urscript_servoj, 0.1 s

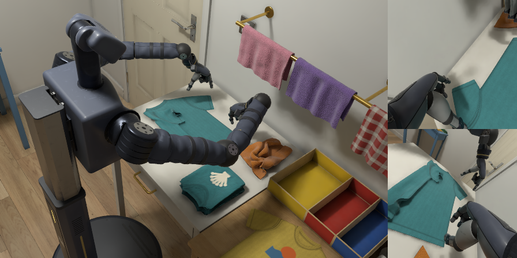R joints 62 20 -53 54 85 -77 -64, 636 -105 893, 0 -1 -100, 8 100 -1, 18, tips 15 24 124, 15 70 125, 6 43 74, -10 40 66, -21 40 59. L joints 66 34 -70 71 62 -57 17, 675 187 893, -9 0 -100, -94 34 8, 71, tips 15 12 123, 15 -106 124, 6 -43 74, -10 -40 66, -21 -39 60. Torso joints 718. Base. Camera -366 -965 2095, 48 54 -69, 78 -62 6
servoj([1.0772, 0.3443, -0.9167, 0.9475, 1.4922, -1.3429, -1.1155]) # right
rq_move(208) # right
set_thumb([0.015, 0.024, 0.124]) # right
set_index([0.015, 0.070, 0.125]) # right
set_middle([0.006, 0.043, 0.074]) # right
set_ring([-0.010, 0.040, 0.066]) # right
set_little([-0.021, 0.040, 0.059]) # right
servoj([1.1481, 0.5946, -1.2213, 1.2474, 1.0815, -1.0018, 0.3021]) # left
rq_move(65) # left
set_thumb([0.015, 0.012, 0.123]) # left
set_index([0.015, -0.106, 0.124]) # left
set_middle([0.006, -0.043, 0.074]) # left
set_ring([-0.010, -0.040, 0.066]) # left
set_little([-0.021, -0.039, 0.060]) # left
set_torso([0.718])
set_base([0.000, 0.000, 0.0000])

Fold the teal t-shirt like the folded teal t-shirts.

servoj([1.0769, 0.3366, -0.9171, 0.9306, 1.4911, -1.3391, -1.1264]) # right
rq_move(207) # right
set_thumb([0.015, 0.023, 0.124]) # right
set_little([-0.021, 0.039, 0.059]) # right
servoj([1.1440, 0.5860, -1.2238, 1.2406, 1.0565, -0.9965, 0.3372]) # left
rq_move(112) # left
set_thumb([0.015, -0.002, 0.125]) # left
set_index([0.015, -0.091, 0.126]) # left
